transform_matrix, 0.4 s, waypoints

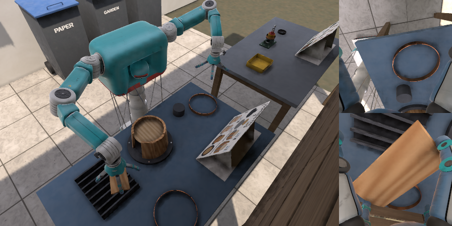R 548 -470 205, 0 -2 -100, 42 91 -1, 126, tips 0 -88 114, 76 0 120, 0 88 114, -74 0 121. L 334 404 186, 0 0 -100, 78 62 0, 126, tips 0 105 99, 104 0 100, 0 -104 100, -104 0 100. Base. Camera 972 -570 1067, -48 44 -76, 67 74 1
right matrix: -0.907 0.421 0.001 0.548 0.420 0.907 -0.016 -0.470 -0.007 -0.014 -1.000 0.205; gripper: 0.126; thumb: 0.000 -0.088 0.114; index: 0.076 0.000 0.120; middle: 0.000 0.088 0.114; ring: -0.074 0.000 0.121
left matrix: -0.620 0.784 0.004 0.334 0.784 0.620 0.000 0.404 -0.003 0.003 -1.000 0.186; gripper: 0.126; thumb: 0.000 0.105 0.099; index: 0.104 0.000 0.100; middle: 0.000 -0.104 0.100; ring: -0.104 0.000 0.100
base: 0.000 0.000 0.000

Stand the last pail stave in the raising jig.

right matrix: -0.975 0.222 -0.004 0.572 0.222 0.975 -0.015 -0.380 0.000 -0.016 -1.000 0.208; index: 0.063 0.000 0.125; middle: 0.000 0.088 0.115; ring: -0.059 0.000 0.126
left matrix: -0.621 0.784 0.004 0.334 0.784 0.621 -0.001 0.404 -0.003 0.003 -1.000 0.186; index: 0.105 0.000 0.099; middle: 0.000 -0.106 0.098; ring: -0.106 0.000 0.098
